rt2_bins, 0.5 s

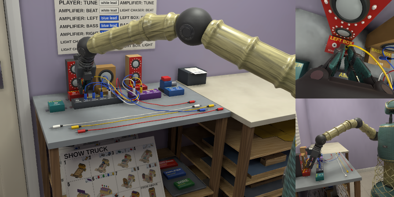R 1110 -229 58, 41 -24 -88, -53 -85 -2, 10. Base. Camera 131 739 503, 51 -79 -34, -83 -55 3

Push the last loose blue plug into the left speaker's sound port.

0 127 128 130 128 128 128 201 128 128 128
